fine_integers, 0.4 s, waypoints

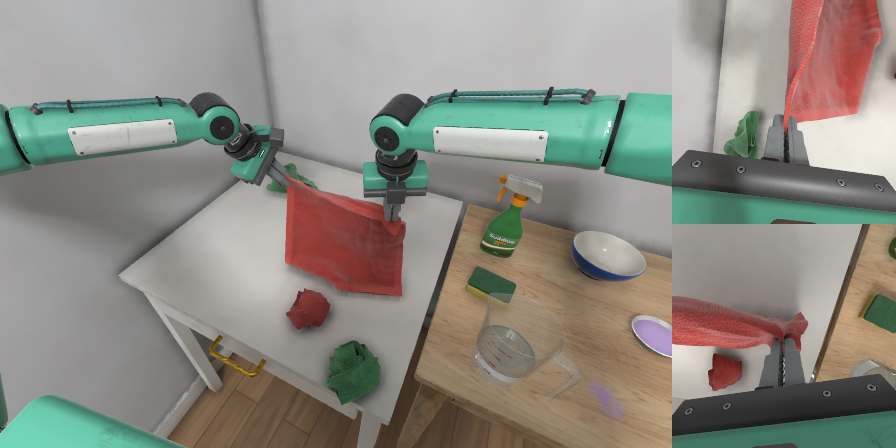R 637 62 972, 17 -3 -98, 25 -97 7, 3. L 671 308 986, 46 -34 -82, -84 15 -53, 3. Base. Head 17 42. Camera 136 27 1388, 71 22 -67, 29 -96 0
63748,6166,97187,30543,3916,2633,331,67130,30847,98556,-17547,22531,-8607,274,0,0,0,2951,7319

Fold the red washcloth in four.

62509,6368,98272,30536,3926,2608,372,64871,30878,100947,-17545,22568,-8586,67,-1,-3,1,2933,7305
